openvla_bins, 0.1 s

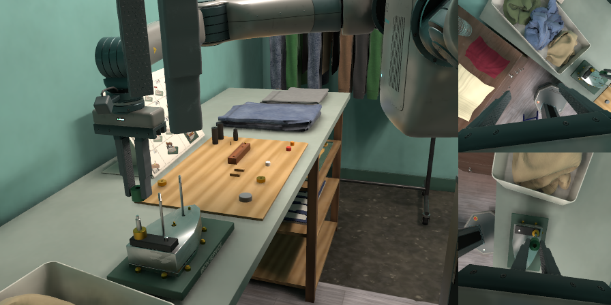R -178 73 892, 5 93 35, -93 -9 36, 25. L -62 -49 408, 4 93 36, -41 -31 86, 128. Base. Camera 565, -4 -93 -35

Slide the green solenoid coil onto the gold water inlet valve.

128 130 129 128 128 128 31 128 128 128 128 128 128 255 128 128 128
